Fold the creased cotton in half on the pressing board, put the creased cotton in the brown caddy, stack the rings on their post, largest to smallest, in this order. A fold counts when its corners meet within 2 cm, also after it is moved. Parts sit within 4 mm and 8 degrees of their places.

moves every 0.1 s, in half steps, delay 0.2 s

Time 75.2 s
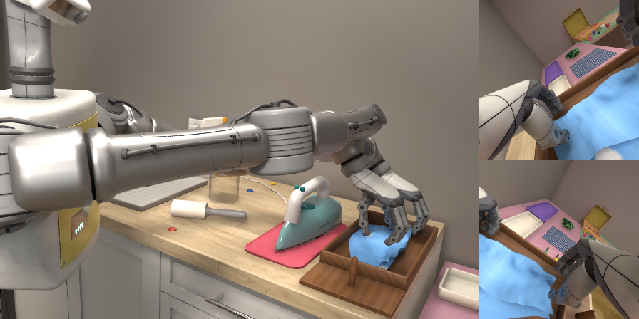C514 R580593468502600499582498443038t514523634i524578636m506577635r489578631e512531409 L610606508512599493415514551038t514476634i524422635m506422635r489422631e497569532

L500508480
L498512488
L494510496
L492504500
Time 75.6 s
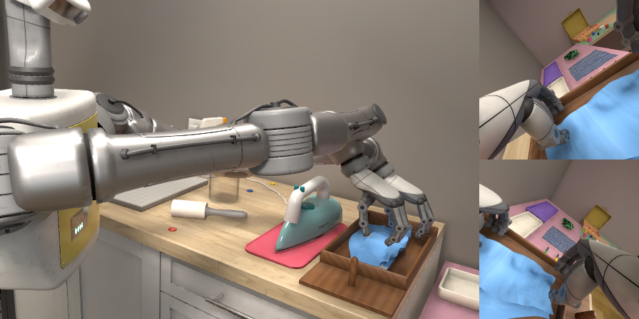C514 R580593468502600499582498443038t514523634i524578636m506577635r489578631e512531409 L611606504512599493415514551038t514476634i524422635m506422635r489422631e497570531

L490500504
L486498508
L484498510
L484496510
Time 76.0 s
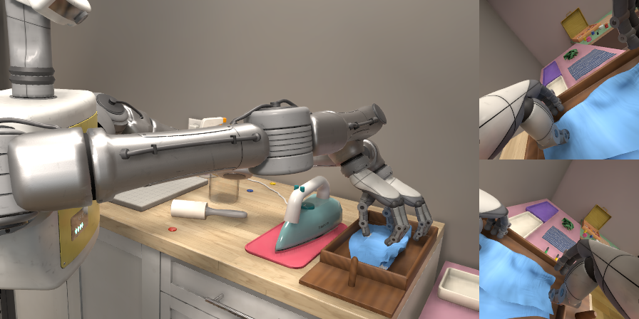C514 R580593468502600499582498443038t514523634i524578636m506577635r489578631e512531409 L610608504512599493415514551038t514476634i524422635m506422635r489422631e497571531

L488496506
L490498504
hold
hold
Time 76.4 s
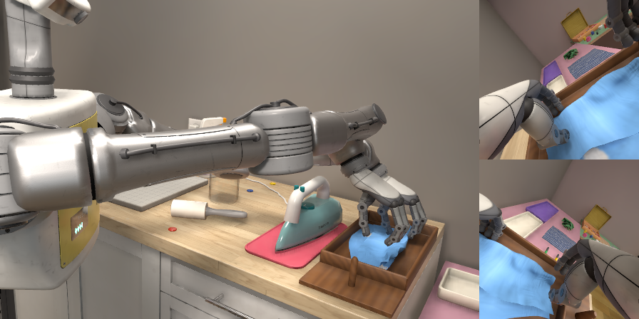C514 R580593468502600499582498443038t514523634i524578636m506577635r489578631e512531409 L607608507512599493415514551038t514476634i524422635m506422635r489422631e494572534

hold
L498498498
L498500496
L502500494
L506500492t500498500i500501500r500502500
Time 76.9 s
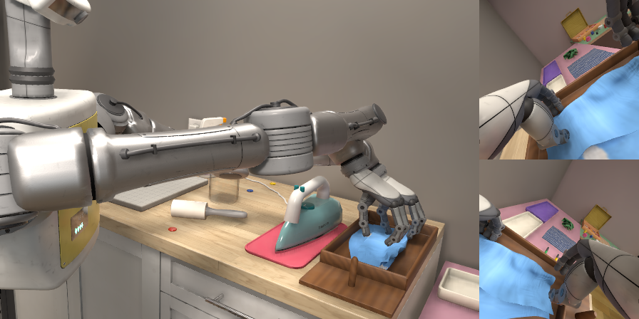C514 R580593468502600499582498443038t514523634i524578636m506577635r489578631e512531409 L607608507512599493415514551038t514476634i524422635m506422635r489422631e494572534

L510498488t500493500i500503500m500502500r500505500
L510496488t500492499i500504499
L508486490t500494499r500504500
L502474496t500498500i500502500m500502500r500503500
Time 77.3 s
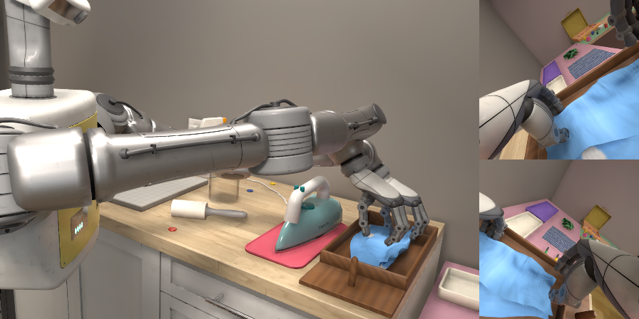C514 R580593468502600499582498443038t514523634i524578636m506577635r489578631e512531409 L609608505512599493415514551033t515473634i524424635m506423635r489426631e495571532

L488474506502500502500t499507501i500496501m500498500r500495500
L476482516504500504500
L468490524504500506500
L464496528504500508500r500498500
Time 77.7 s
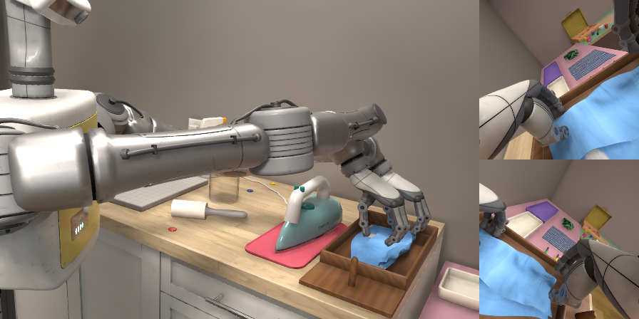C514 R580593468502600499582498443038t514523634i524578636m506577635r489578631e512531409 L609605506511599494415513551032t515473634i524424635m506424635r489425631e496569532

L460498530504500510500
L460498528504500510500
L466502524504500508500
L474508518504500506500
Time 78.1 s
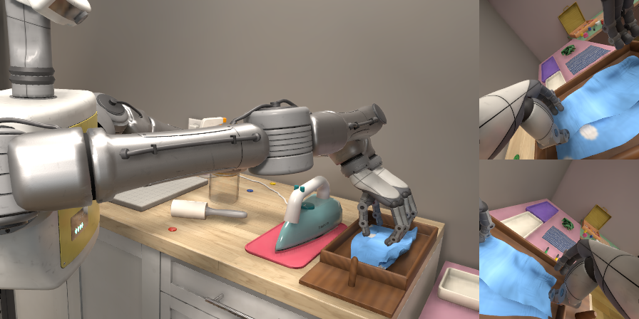C514 R580593468502600499582498443038t514523634i524578636m506577635r489578631e512531409 L601604513505600497414506551038t514476634i524423635m506422635r489422631e492569538

L486514510
L494520502
L498518498
L498510496
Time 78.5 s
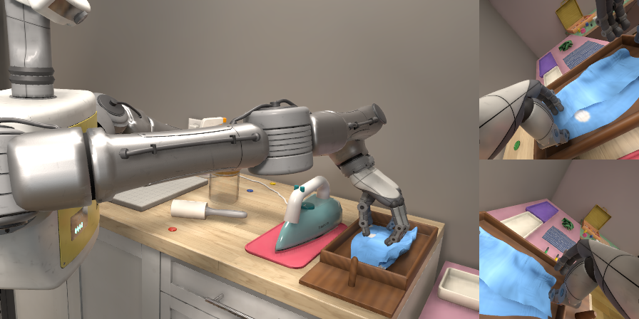C514 R580593468502600499582498443038t514523634i524578636m506577635r489578631e512531409 L597607517502600499414502551038t514476634i524423635m506422635r489422631e489569542

L496502496
hold
L498498498
Li501500500
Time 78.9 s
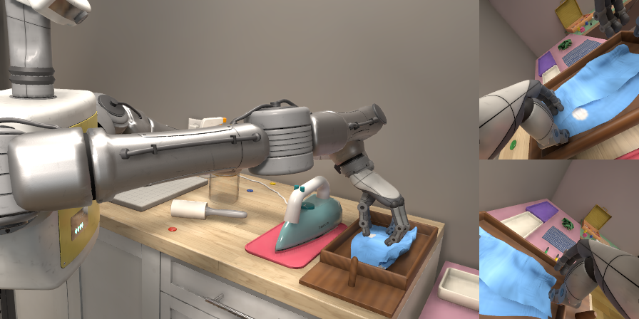C514 R580593468502600499582498443038t514523634i524578636m506577635r489578631e512531409 L597609516502600499414502551038t514476634i524422635m506422635r489422631e489570541

L498498498t500499500i501501500m500501500r500502500
L494500500t501495500i500505500m500505500r500505500
L492500500t501492500i500508500m500508500r500508500
L492500500i500504500r500505500
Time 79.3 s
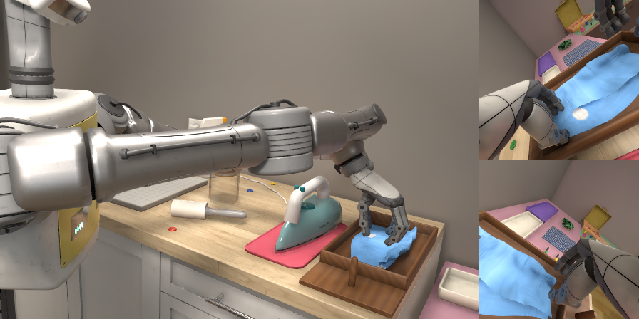C514 R580593468502600499582498443038t514523634i524578636m506577635r489578631e512531409 L597609517502600499414502551035t514475634i525424635m506424635r489424631e489570541

L492500502t501489498i499506499m500502500r500505500
L492500502t502478493i498513496m500505498r500504500
L492500500t503472489i498518494m500508497r500504500
L492500500t502479491r500503500
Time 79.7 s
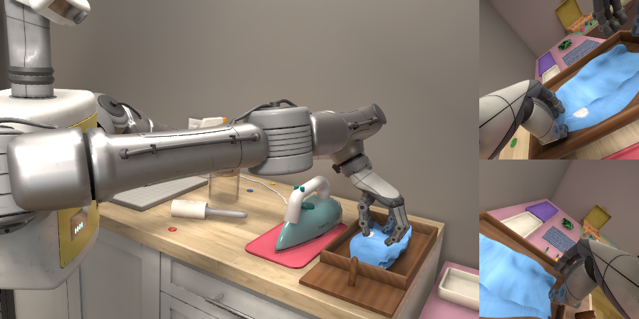C514 R580593468502600499582498443038t514523634i524578636m506577635r489578631e512531409 L596609517502600499414502551019t516465633i525430635m506430635r489431631e488571542

L492498502t500488496i499508498m500505499r500503500
Lt500491497i499508498m500503500r500503500
Lt499493498i499507498r500503500
Lt499496499i500506499r500503500
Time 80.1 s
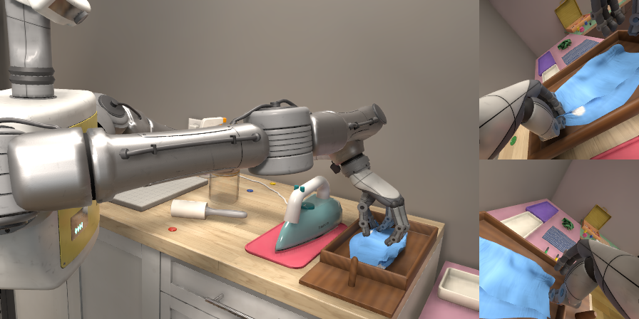C514 R580593468502600499582498443038t514523634i524578636m506577635r489578631e512531409 L595610518502600499414502551000t518452630i524437633m507436633r489435631e487571543

Lt499500501i500504500m500501501r500503500
Lt498503502i500502500
Lt498504502i500501500r500502500
Lr500502500
Lt499504501
Li501499501
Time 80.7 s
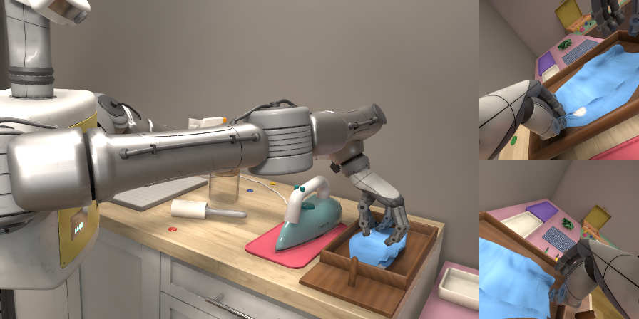C514 R580593468502600499582498443038t514523634i524578636m506577635r489578631e512531409 L595609518502600499414502551003t517457633i524439634m507437634r489440631e487571543

Lr500501500
Lt499502501m500499501
hold
hold
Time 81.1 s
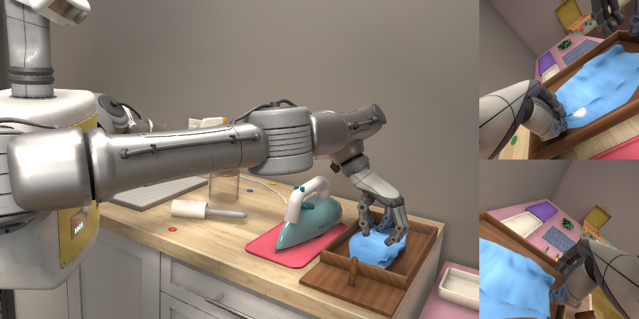C514 R580593468502600499582498443038t514523634i524578636m506577635r489578631e512531409 L595609518502600499414502551006t517460633i525439635m507437635r489441631e487571543

L496494496
L498486496r500501500
L500474496
L502464496t500503500i500497500m500499500r500493500
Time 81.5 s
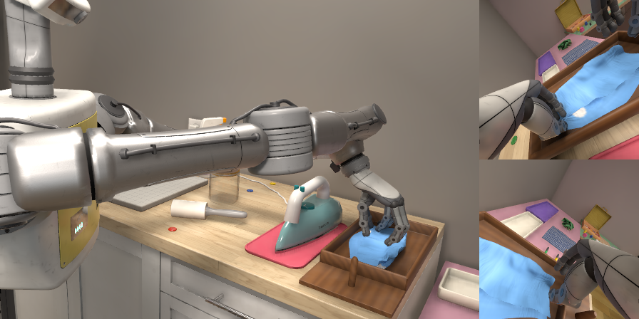C514 R580593468502600499582498443038t514523634i524578636m506577635r489578631e512531409 L595609518502600499414502551007t517461634i525438635m507437635r489442631e487571543

L512462488t499505500i500495500m500497500r500492500
L526464480m500497500r500492500
L538470474
L542472474
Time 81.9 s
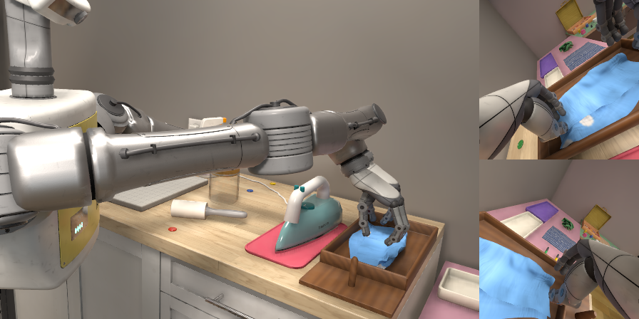C514 R580593468502600499582498443038t514523634i524578636m506577635r489578631e512531408 L597602516502600499414502551014t516464634i525434635m507435635r489436631e489568543

L532476478
L520482482
L508488490
hold
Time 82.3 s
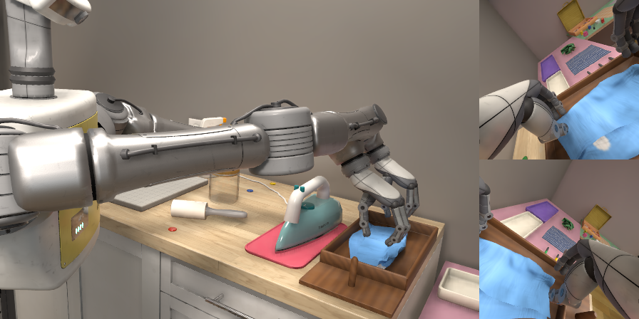C514 R580593468502600499582498443038t514523634i524578636m506577635r489578631e512531409 L605597512501600499414502551016t516466634i525433635m507433635r489433631e497563535

hold
hold
R492492494500498500500 L492492496
R484484488500494500500 L486482492500496500500
R472472482500490500500 L474468486500492500500
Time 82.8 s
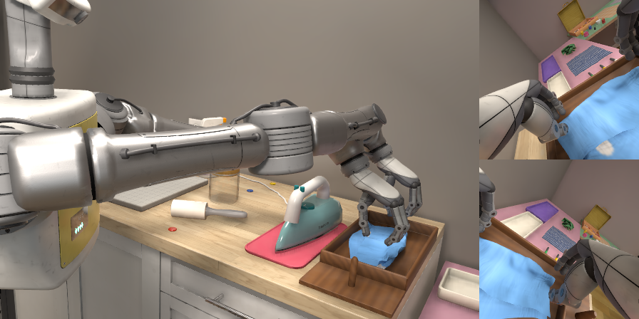C514 R580593468502600499582498443038t514523634i524578636m506577635r489578631e512531409 L606597511502600499414502551016t516466634i525433635m507433635r489433631e498562533

R460460474500486500500 L464456482500490500500
R450450468500484502500 L454444480500486500500e478488532
R444444466500480502500 L448436476500484502500
R442442464500478502500 L446434476500484502500
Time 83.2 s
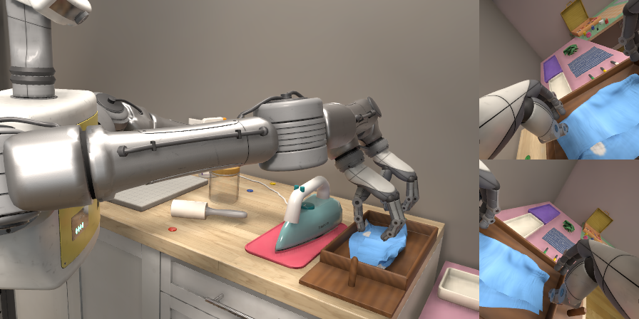C514 R573587465502600499587498450038t514523634i524578636m506577635r489578631e517523395 L600590509502600499411502546016t516466634i525433635m507433635r489433631e493561540

R444442466500478502500e510466436 L448436476500484502500
R450448470500482502500e506474448 L454442478500486502500
R456458474498484502500 L462450480500488502500
R468468480498488502500 L472464486500492500500
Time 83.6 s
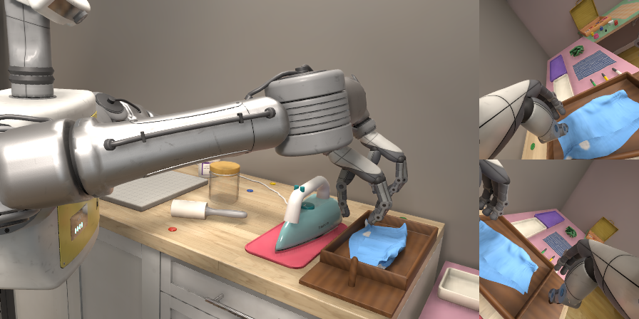C514 R563577459502600500593498462038t514523634i524578636m506577635r489578631e519516384 L591578505502600500407502536016t516466634i525433635m507433635r489433631e490559545

R480480488500494502500 L480478490500494500500
R490490494
L496496498
hold
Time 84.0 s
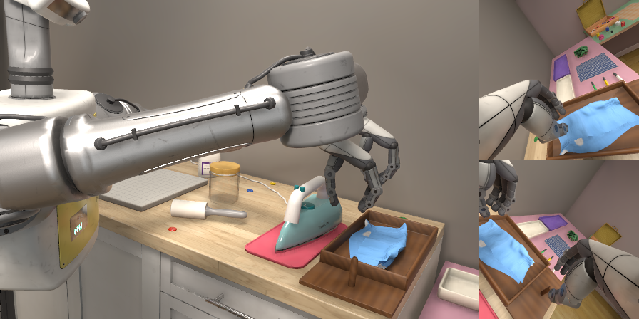C514 R556570455502600500596498471038t514523634i524578636m506577635r489578631e519511376 L584570502502600500404502529016t516466634i525433635m507433635r489433631e488556547

hold
Rt500499500i500502499m500502500r500502500 L498488502500498500500t500502500i500498500m500497500r500497500
Rt499495500i500505499m500506500r500505500 L500478506500492500500t499506500i500494500m500494500r500494500
Rt499492500i500508500m500509500r500508500 L502464516500486500500t499509500i500491500m500491500r500491500
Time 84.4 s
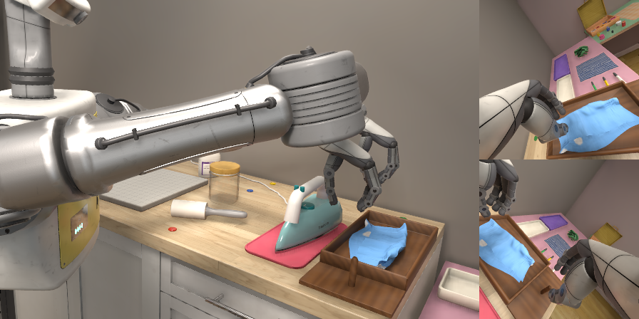C514 R556570455501600500596499471038t514523634i524578636m506577635r489578631e519511376 L584570502501600500404501529016t516466634i525433635m507433635r489433631e488556547

Rt498490500i500510500m500510500r500510500 L504450524500480500500t498510500i500490500m500490500r500490500
Rt498489500i500511500m500510500r500511500 L504436532500474500500t498511500i500489500m500489500r500489500
Rt498489500i500511500m500510500r500511500 L506428536500470500500t498511500i500489500m500489500r500489500
L506432536500472500500t498511500i500489500m500489500r500489500
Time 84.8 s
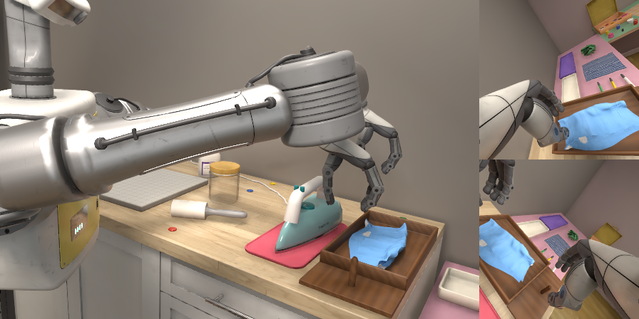C514 R556570455501600500596499470054t513516634i524586635m507587635r489587631e519511376 L585563506501600500402501519034t514474634i525424635m507424635r489423631e489552547

Rm500504500 L504442530502476500500t498511500i500490500m500489500r500489500
L502458520502484500500t498511500i500490500m500489500r500489500
L500474510502490500500t498511500i500489500m500489500r500490500
L498486504t498510499i500489500m500490500r500490500
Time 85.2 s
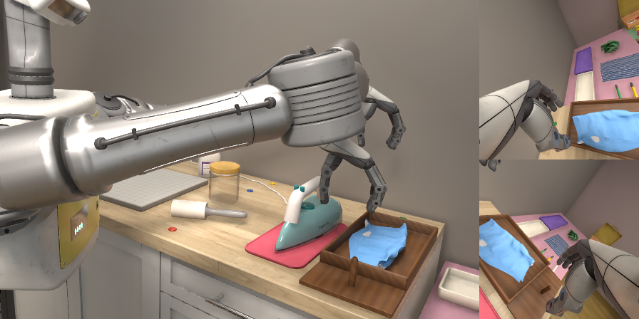C514 R556570455501600500596499470075t511505634i524597635m507596635r489597632e519511376 L587550514501600500400501499062t512488634i525410635m507410635r489409631e491544546

Lt498510499i500490500m500491500r500490500
Lt499506500m500494500
Lr500497500
hold
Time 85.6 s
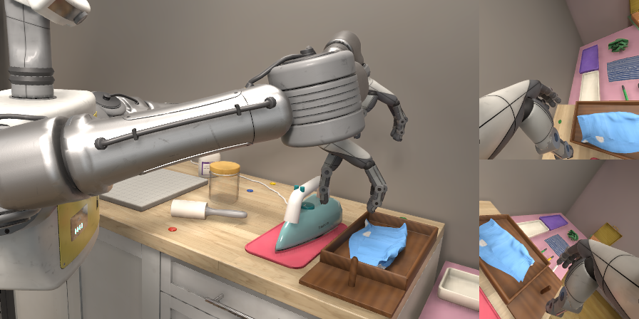C514 R556570455501600500596499470076t511505634i524597635m507597635r489597631e519511376 L587546516501600500400501495092t510503633i525394635m507395635r489394632e492542545

B498504504
B493511511
B487519518
B482526525
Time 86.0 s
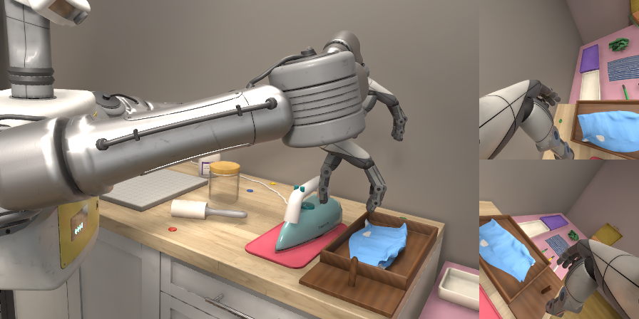C514 R556570457501600500596499471076t511505634i524597635m507597635r489597631e519511377 L586547517501600501400501494095t510505634i525393635m507393635r489392632e491542546

L490496506498500498500 B478534533
B473540540
B469545545
B466549549
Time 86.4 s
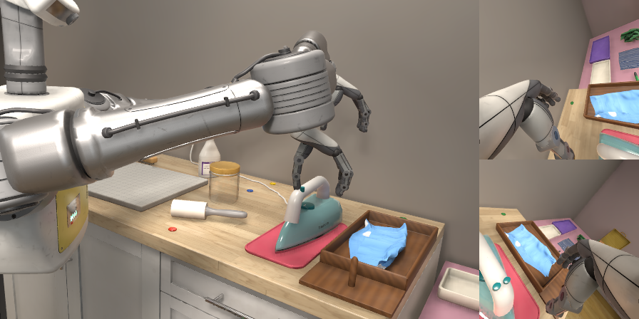C514 R542570481501600500598499479076t511505634i524597635m507597635r489597631e514511396 L568546544501600500401501486095t510504634i525393635m507393635r489392632e474542563

R496496496 B463553553
B461556556
B459557558
B459558559
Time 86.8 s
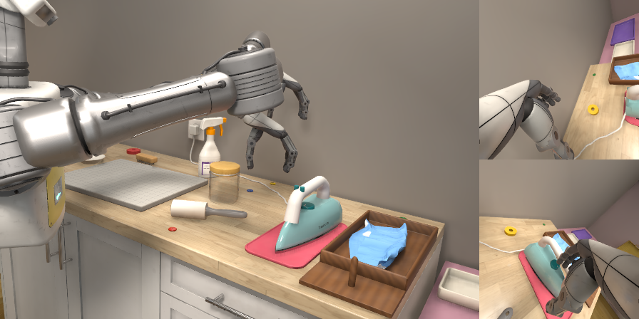C514 R515570522501600500600499494076t511505634i524597635m507597635r489597631e500511432 L531547588501600500404501471095t510505634i525393635m507393635r489392632e437542591

B460557558
B461555556
B463553553
B466550549
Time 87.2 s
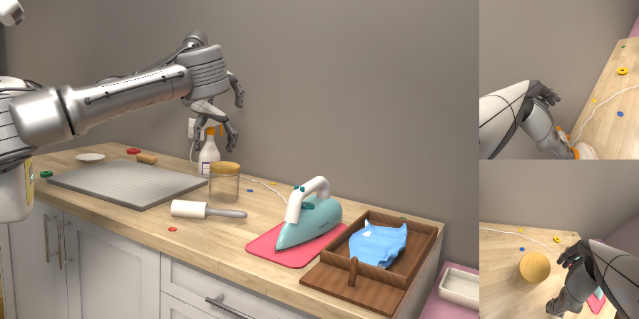C514 R471570568501600500599499514076t511505634i524597635m507597635r489597631e471511480 L474547636501600500412501453095t510505634i525393635m507393635r489392632e375542622

B470544544
B473539539
B478533533
B482526526
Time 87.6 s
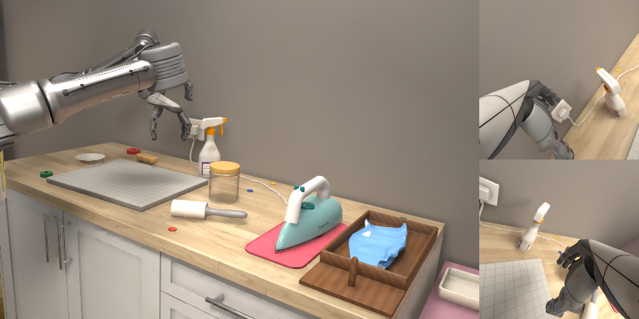C514 R439570592502600500597498525076t511505634i524597635m507597635r489597631e453511502 L434547660501600500418501443095t510505634i525393635m507393635r489392632e342542633

B488518519
B493511511
hold
hold
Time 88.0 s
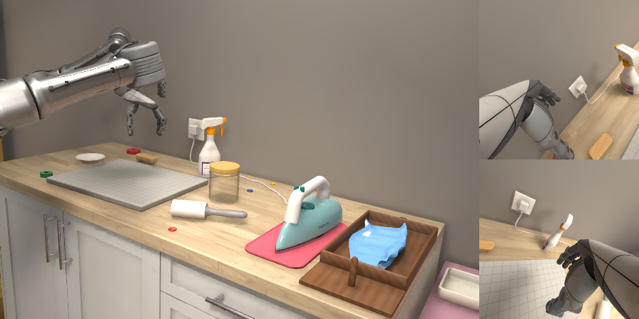C514 R420570604502600500595498532076t511505634i524597635m507597635r489597631e437511517 L409546671502600501422502437095t510505634i525393635m507393635r489392632e317542639

hold
hold
hold
hold
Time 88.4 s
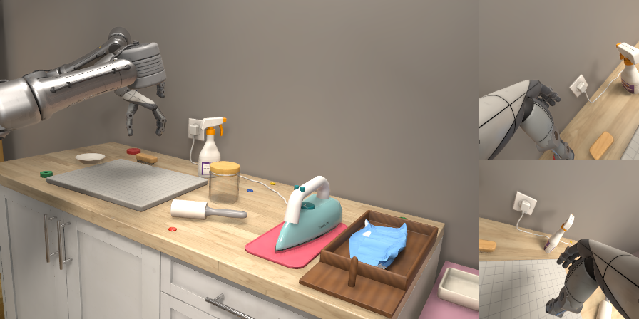C514 R420570604501600501595499532076t511505634i524597635m507597635r489597631e436511518 L410547671501600501422501437095t510505634i525393635m507393635r489392632e315542639

hold
hold
L500502500500496500500
L494510506500492500500
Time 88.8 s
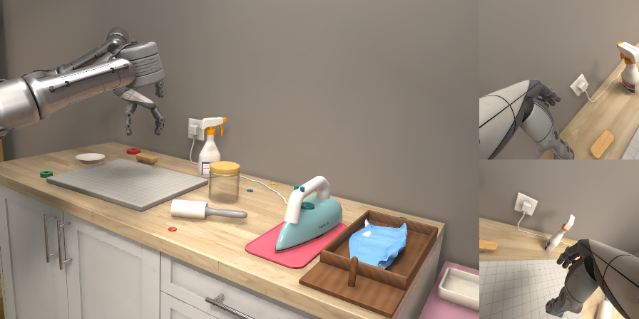C514 R419570604501600501595499533076t511505634i524597635m507597635r489597631e436511519 L409547672501600501422501437095t510505634i525393635m507393635r489392632e314542639

L488522514500486500500
L486530520502482500500
L484542528502474500500
L482552534500468500500
